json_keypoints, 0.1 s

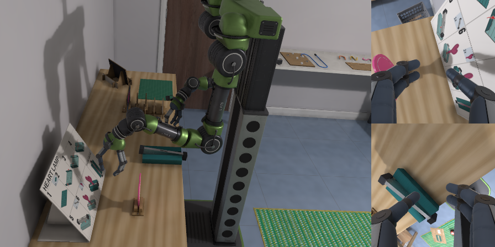R 252 -116 131, 26 17 -95, -62 -73 -30, 46, tips 0 -32 146, 12 31 147, -12 31 146. L 506 365 193, 13 40 -91, 94 -35 -2, 46, tips 0 32 145, 12 -31 147, -12 -31 147. Base. Camera 345 1438 1098, -10 -85 -53, -99 5 10
{"right": {"points": [220.8, -136.4, 245.0, 271.8, -92.1, 140.6, 231.3, -139.8, 121.1], "thumb": [0.0, -32.0, 145.5], "index": [11.5, 30.7, 146.6], "middle": [-11.5, 30.7, 146.5]}, "left": {"points": [490.4, 317.7, 302.5, 537.3, 353.6, 193.0, 475.7, 376.8, 194.0], "thumb": [0.0, 32.0, 145.3], "index": [11.5, -30.9, 146.7], "middle": [-11.5, -30.8, 146.6]}, "base": [0.0, 0.0, 0.000]}

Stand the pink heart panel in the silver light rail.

{"right": {"points": [220.8, -136.3, 245.1, 271.9, -92.0, 140.7, 231.3, -139.7, 121.2], "thumb": [0.0, -31.6, 145.8], "index": [11.5, 30.8, 146.5], "middle": [-11.5, 30.8, 146.4]}, "left": {"points": [487.5, 332.4, 302.5, 524.9, 372.6, 190.8, 459.4, 379.1, 190.7], "thumb": [0.0, 32.3, 145.3], "index": [11.5, -31.2, 146.7], "middle": [-11.5, -30.6, 146.7]}, "base": [-0.1, 0.1, 0.000]}
